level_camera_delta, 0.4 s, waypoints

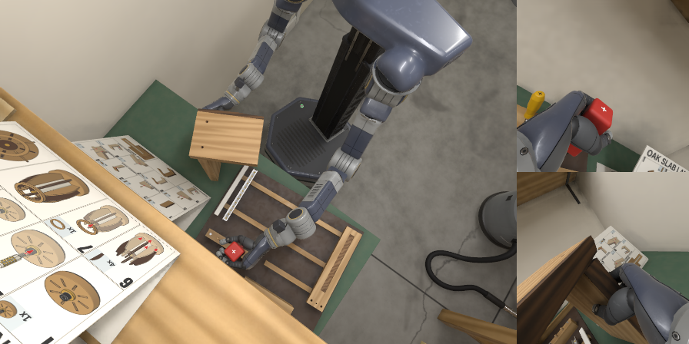R -159 1035 373, -10 32 -94, -100 -3 9, 22, tips 15 25 125, 21 62 125, 5 62 125, -13 61 122, -28 60 109. L -104 969 10, -95 25 19, 19 0 98, 11, tips 15 -27 122, 21 -59 123, 5 -48 123, -12 -53 121, -27 -70 109. Base. Camera 2103, 0 97 24, 100 0 0

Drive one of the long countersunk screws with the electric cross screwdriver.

R500499501500499501485t508540482i499481493m499492496r500495499l501498500 L502530500499500500489t501477494i499509497m500501500r500503499l500503500 B500500500
